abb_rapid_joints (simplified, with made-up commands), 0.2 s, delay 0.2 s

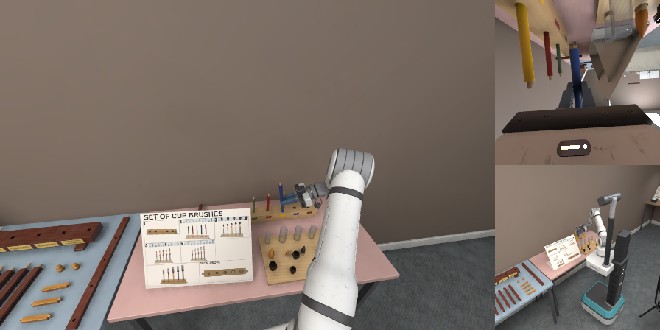R joints 37 55 86 56 88 35, 590 -163 191, 18 91 -38, -98 19 0, 15. Torso joints 549. Base. Camera 10 131 819, 81 -18 -56, -22 -98 0
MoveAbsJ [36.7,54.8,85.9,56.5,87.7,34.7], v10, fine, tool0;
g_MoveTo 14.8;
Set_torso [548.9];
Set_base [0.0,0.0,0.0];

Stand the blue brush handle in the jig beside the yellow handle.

MoveAbsJ [44.6,56.5,97.2,79.6,79.6,26.5], v500, fine, tool0;
g_MoveTo 0.3;
Set_base [-0.2,0.0,0.0];
